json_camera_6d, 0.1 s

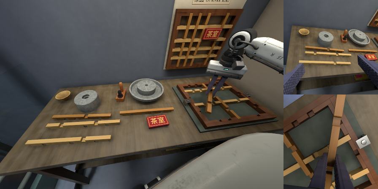R 371 -6 513, 3 75 66, -86 -32 40, 16. L -389 114 42, 21 -14 97, 93 -28 -24, 128. Base. Head -26 42. Camera 1245, 0 -74 -67
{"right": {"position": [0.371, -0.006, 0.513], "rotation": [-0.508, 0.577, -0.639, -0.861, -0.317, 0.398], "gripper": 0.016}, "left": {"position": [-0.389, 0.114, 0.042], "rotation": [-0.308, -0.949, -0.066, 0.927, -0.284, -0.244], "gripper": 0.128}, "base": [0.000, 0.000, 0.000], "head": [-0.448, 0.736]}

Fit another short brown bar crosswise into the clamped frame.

{"right": {"position": [0.370, -0.005, 0.519], "rotation": [-0.366, 0.621, -0.693, -0.930, -0.227, 0.288], "gripper": 0.000}, "left": {"position": [-0.389, 0.114, 0.042], "rotation": [-0.308, -0.949, -0.066, 0.927, -0.284, -0.244], "gripper": 0.128}, "base": [0.000, 0.000, 0.000], "head": [-0.448, 0.736]}
